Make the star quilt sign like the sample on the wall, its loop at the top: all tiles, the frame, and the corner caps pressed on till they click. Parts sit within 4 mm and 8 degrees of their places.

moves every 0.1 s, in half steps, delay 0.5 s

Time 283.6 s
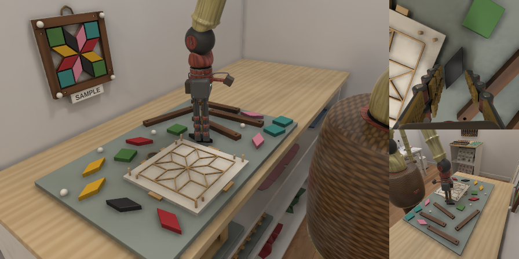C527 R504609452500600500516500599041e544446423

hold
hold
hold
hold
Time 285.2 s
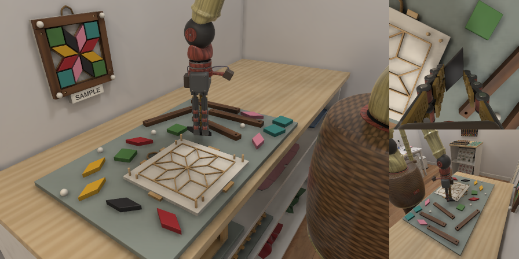C527 R503599448500600500513500599032e548439418

R456502417498480502500
R469516437498486502500
R480528459498492502500
R490528482498496502500
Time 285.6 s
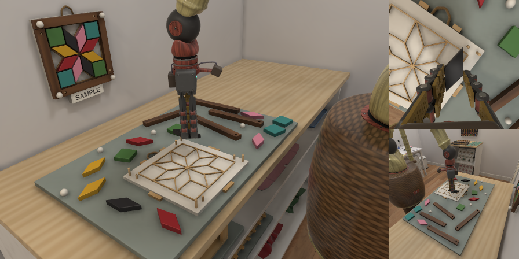C527 R491596429501600501498499600032e543437406

R499518496
R504508501
hold
hold
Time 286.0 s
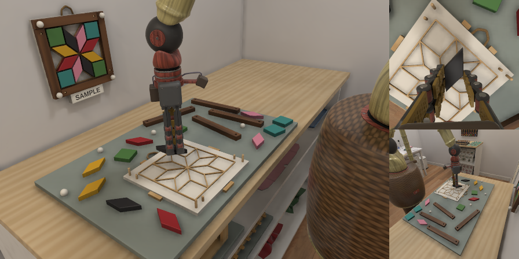C527 R484599414500600500486500599032e537441399

hold
hold
R502506498
R503514496502498500500
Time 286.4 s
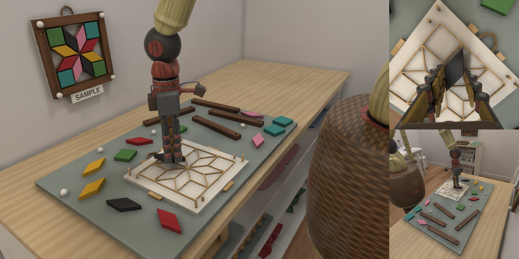C527 R483602414500600500486500599032e535442399

R503514496
R500506498
R502504500
R504506501
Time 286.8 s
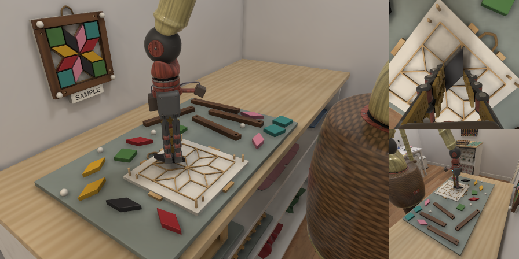C527 R483603414500600500486500599032e535443399

hold
R502498500
hold
hold
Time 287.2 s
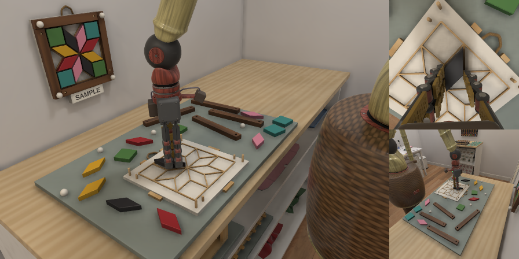C527 R483606413500600501485499599032e533445399

R502498500500500500510
R502498500500500500507
hold
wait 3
R504492501
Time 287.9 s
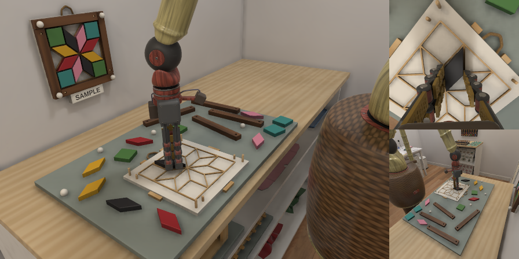C527 R483607413500600500485500599032e533446399

R504478501
R506462501500500500504
R525448510500494500500
R547444523500488500500
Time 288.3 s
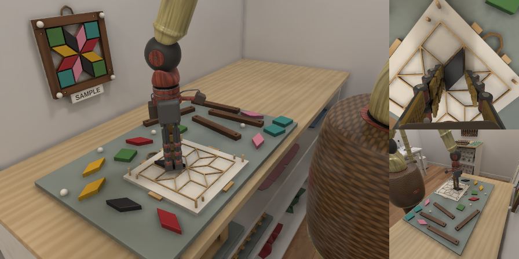C527 R483607413500600501485499599040e533446399

R575460537500480500500
R596482547500472500500
R604494552500466500500
R604498552500462498500
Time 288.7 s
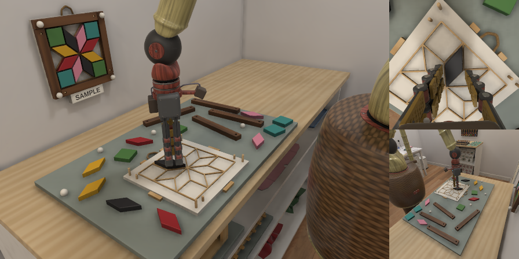C527 R485600414500600501483499599040e537440398

R606498550500460498500
R606498550500460498500
R606498552502462498500
R606500552502462498500
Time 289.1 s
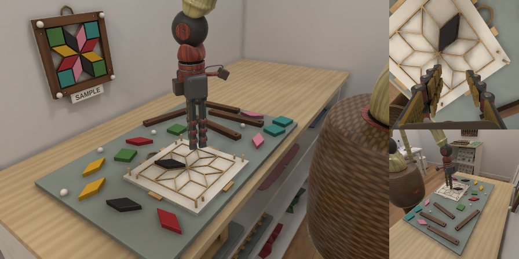C527 R503595423499600500464499593044e550433403

R600504547502466498500
R591512544502472498500
R568528534500480498500
R543540521500486498500
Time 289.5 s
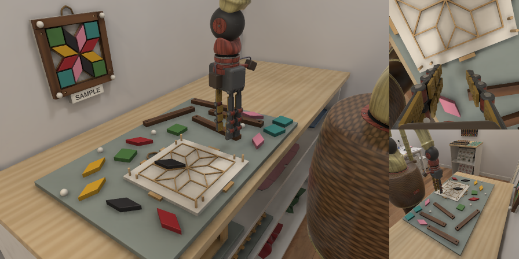C527 R526595434499600500439500579044e561430410

R521536509502492498500
R506522503
R502508498
R502500498
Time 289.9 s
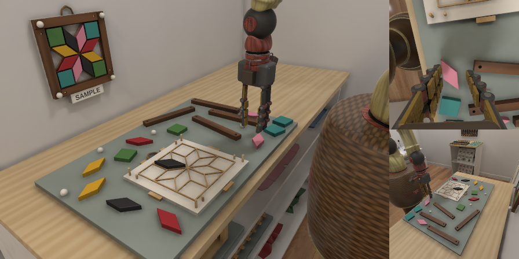C527 R544598443499600500423500564044e569430418

hold
hold
R502508498
R503520496
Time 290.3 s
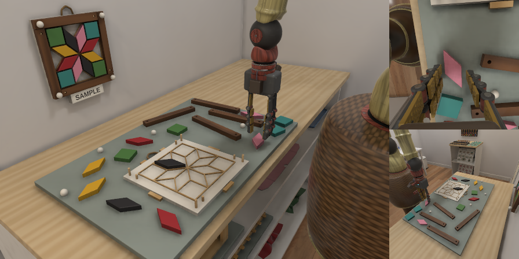C527 R547604445500600500421500561044e567434423

R503520496
R502514498500500502460
R502506498500500502460
R504500501500500500460
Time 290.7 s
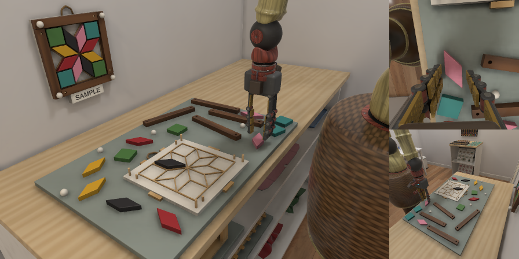C527 R547605444500600501421500561044e566435423

hold
R502498498500500500460
hold
hold
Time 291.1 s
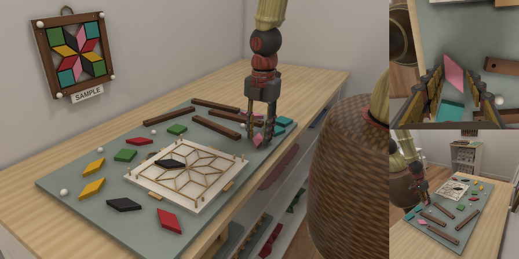C527 R547609444500600500421499561044e564438425

hold
R502496500
R502480500
R498460498
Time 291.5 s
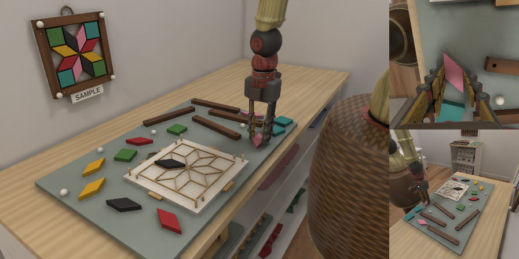C527 R547609444500600500421500561033e564438425

R477442489500492500500
R451436479500482500500
R420454468498472500500
R395478460498462500500
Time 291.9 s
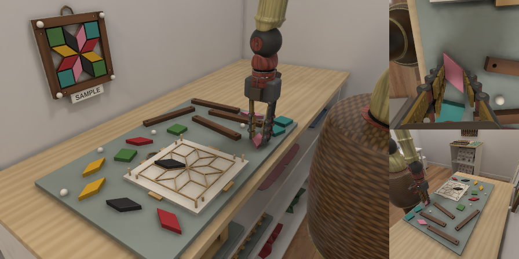C527 R547607444500600500421500561032e565437425

R383494456498454500500
R381498454498450502500
R384498453497450504500
R388496453499450504500
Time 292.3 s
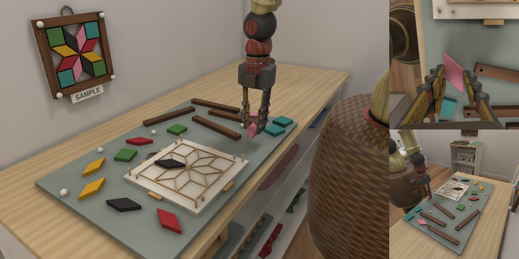C527 R537596440500600501414499551032e566429414

R391496456500454502500
R399502461498462502500
R420514470498472502500
R446528480500482502500
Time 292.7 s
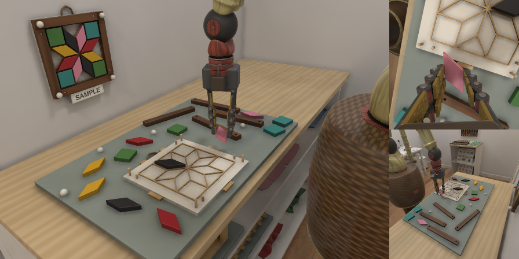C527 R511596431501600501402501519032e553433407

R475528488499490504500
R495522495
R502510500500498502500
hold
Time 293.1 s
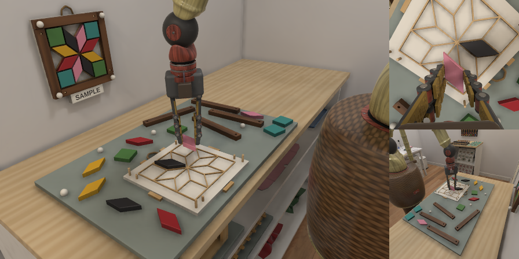C527 R490597422501600501400501490032e542439402

hold
hold
R502504502
R501510504
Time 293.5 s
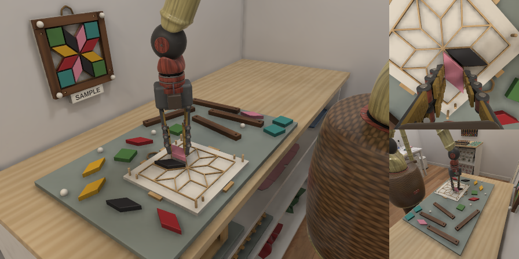C527 R486602421500600501401500485032e537443403

R504512503
R502508500
R502508500
R502506500
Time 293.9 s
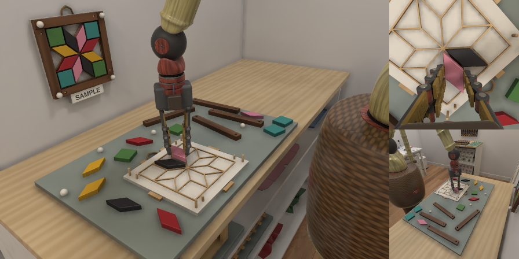C527 R486603421500600501401500485032e537443403

R504504501
hold
hold
hold
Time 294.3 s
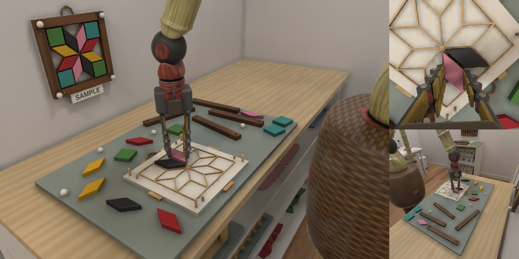C527 R486606422500600501401500485032e535445403

R502496500
hold
hold
hold
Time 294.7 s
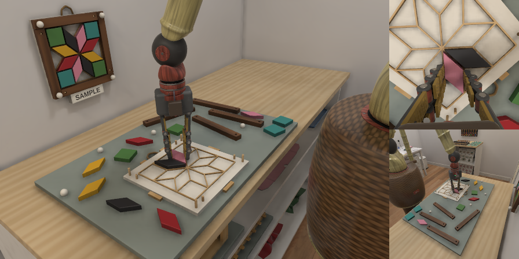C527 R486606422500600501401500485032e535446404

R504496501500500500510
R504496501500500500507
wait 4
R502490498
R502476498
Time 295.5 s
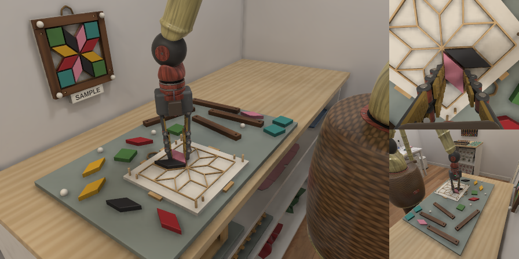C527 R486606422500600501401500485032e535445404

R493458495500500500504
R474446484500502500500
R448448470500506500500
R422468454498510500500
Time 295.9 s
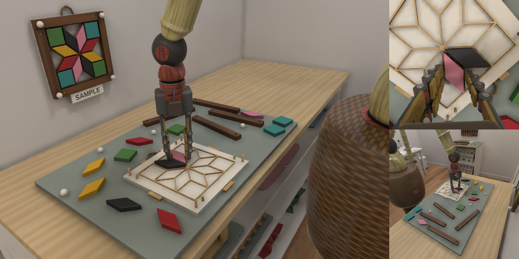C527 R486606422500600501401500485039e535445404

R405488446498514500500
R401498443500516500500
R401496443500516502500
R403494443500516502500
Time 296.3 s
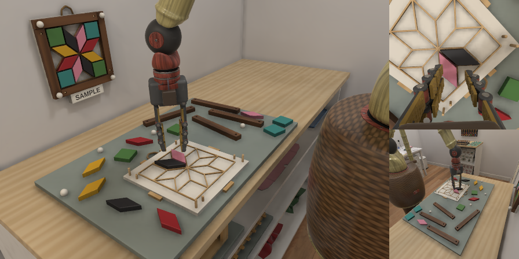C527 R480596418500600501401500487039e538441399

R405496446500516502500
R409504448498516502500
R422516456497512504500
R446530470499508504500
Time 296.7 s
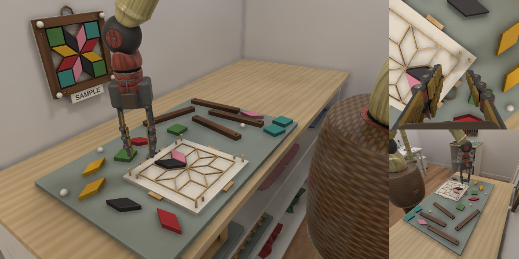C527 R458595406501600501400501499043e527448393

R472536484500506502500
R491530493
R502516500
R504504503
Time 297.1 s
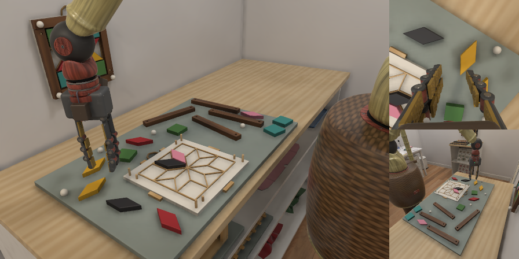C527 R438597395501600500401501510043e517458387

R504498501
hold
hold
R504508503
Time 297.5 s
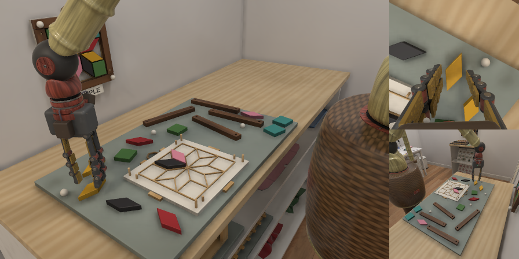C527 R433604393500600500401500513043e513465386

R505518505
R506522503
R502514500500500502460
R502506500500500502460
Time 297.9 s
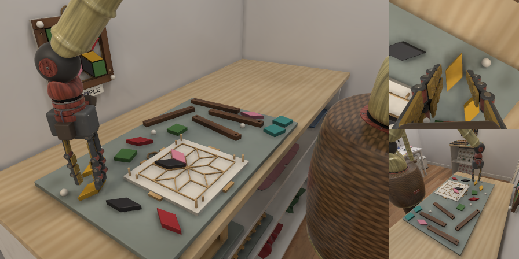C527 R433604392500600500401500513043e513465386

R504498501500500500460
hold
R504496501500500500461
hold
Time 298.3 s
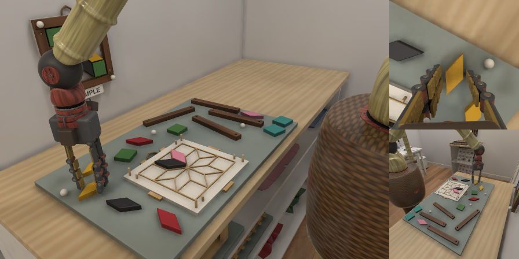C527 R434609393500600500401500513043e511467386

hold
hold
R502494500
R502478500
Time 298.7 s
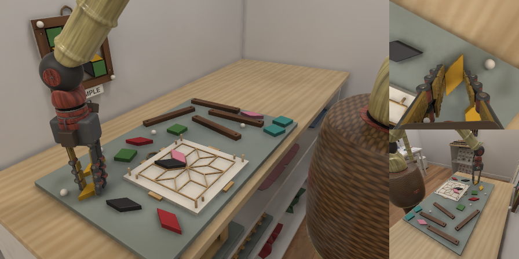C527 R434609393500600500401500513033e511468386

R506460501
R526440504500506502500
R551434510500514500500
R582448518500524500500
